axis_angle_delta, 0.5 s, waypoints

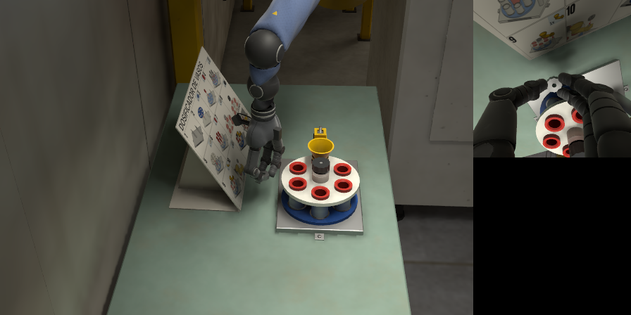R 768 -114 921, 1 1 -100, -39 -92 -1, 17, tips 0 -20 174, 15 20 177, -15 20 177. Base. Camera 567 1258 2009, 15 -79 -60, -99 -17 -3

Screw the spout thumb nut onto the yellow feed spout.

position: -9.4 -11.7 7.5; rotation: -0.01 0.01 1.00 20.8; gripper: 0.3; thumb: 0.0 2.0 -0.9; index: 0.0 -1.7 -0.6; middle: 0.0 -1.8 -0.7
